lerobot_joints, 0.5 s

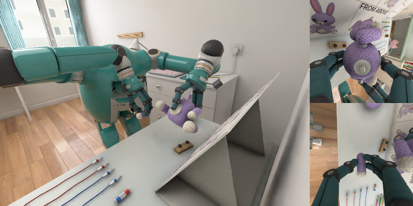R joints 117 65 -70 138 -98 81 -94, 408 -66 113, 35 19 -92, 89 24 39, 13, tips 0 -16 145, 12 12 146, -12 16 146. L joints 95 48 -40 92 -83 78 -29, 557 -8 152, 5 -65 -76, -2 -76 65, 75, tips 0 48 145, 12 -44 147, -12 -45 146. Torso joints 382. Base. Camera 855 -341 380, -74 54 -40, 61 79 -5
{"right_j1.pos": 117.1, "right_j2.pos": 64.6, "right_j3.pos": -69.5, "right_j4.pos": 138.3, "right_j5.pos": -98.0, "right_j6.pos": 81.2, "right_j7.pos": -93.9, "right_grip.pos": 10, "right_thumb_x.pos": 0.0, "right_thumb_y.pos": -15.9, "right_thumb_z.pos": 144.9, "right_index_x.pos": 11.5, "right_index_y.pos": 12.2, "right_index_z.pos": 146.5, "right_middle_x.pos": -11.5, "right_middle_y.pos": 16.1, "right_middle_z.pos": 146.5, "left_j1.pos": 95.0, "left_j2.pos": 47.7, "left_j3.pos": -40.1, "left_j4.pos": 91.8, "left_j5.pos": -83.3, "left_j6.pos": 77.6, "left_j7.pos": -28.9, "left_grip.pos": 60, "left_thumb_x.pos": 0.0, "left_thumb_y.pos": 47.5, "left_thumb_z.pos": 145.4, "left_index_x.pos": 11.5, "left_index_y.pos": -44.0, "left_index_z.pos": 146.5, "left_middle_x.pos": -11.5, "left_middle_y.pos": -45.5, "left_middle_z.pos": 146.2, "t1.pos": 382.0, "forward.pos": 0.0, "left.pos": 0.0, "turn_left.pos": 0.0}

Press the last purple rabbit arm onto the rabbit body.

{"right_j1.pos": 130.9, "right_j2.pos": 52.5, "right_j3.pos": -71.8, "right_j4.pos": 134.2, "right_j5.pos": -106.1, "right_j6.pos": 94.5, "right_j7.pos": -87.9, "right_grip.pos": 0, "right_thumb_x.pos": 0.0, "right_thumb_y.pos": 7.2, "right_thumb_z.pos": 133.2, "right_index_x.pos": 11.5, "right_index_y.pos": -5.7, "right_index_z.pos": 138.7, "right_middle_x.pos": -11.5, "right_middle_y.pos": -2.9, "right_middle_z.pos": 138.3, "left_j1.pos": 87.5, "left_j2.pos": 49.1, "left_j3.pos": -35.9, "left_j4.pos": 95.6, "left_j5.pos": -79.4, "left_j6.pos": 70.3, "left_j7.pos": -16.1, "left_grip.pos": 48, "left_thumb_x.pos": 0.0, "left_thumb_y.pos": 19.7, "left_thumb_z.pos": 141.5, "left_index_x.pos": 11.5, "left_index_y.pos": -21.5, "left_index_z.pos": 143.5, "left_middle_x.pos": -11.5, "left_middle_y.pos": -23.2, "left_middle_z.pos": 143.5, "t1.pos": 382.5, "forward.pos": 0.0, "left.pos": 0.0, "turn_left.pos": 0.0}
